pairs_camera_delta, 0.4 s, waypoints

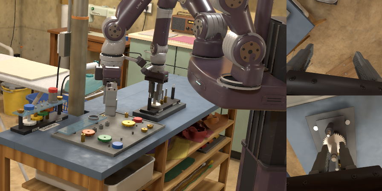R 52 5 2161, -8 96 28, -86 -21 47, 26. L -100 29 1392, -8 95 29, 13 30 -95, 94. Base. Camera 712, 8 -95 -29

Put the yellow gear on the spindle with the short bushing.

R: position x=+1 y=-42 z=-17 | L: rotation rx=+0.1 ry=+0.0 rz=+0.0 | base forward=+0 left=+0 turn_left=+0.0
